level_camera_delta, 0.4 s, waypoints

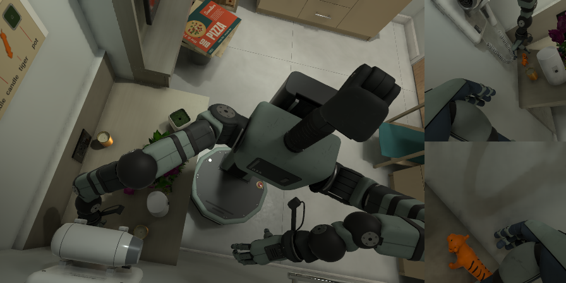R -263 932 -31, 0 100 -1, -18 -1 -98, 77, tips 13 -8 104, 18 87 105, 4 76 106, -11 85 102. L 198 650 -34, -8 99 15, 91 0 42, 81, tips 13 10 103, 18 -89 104, 3 -89 105, -11 -90 102. Base. Camera 1007, 14 93 34, 99 -14 0

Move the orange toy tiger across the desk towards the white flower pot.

R499536497501499500487t500509501i500490501m500499499r500491500 L499500499500500500500 B500500500
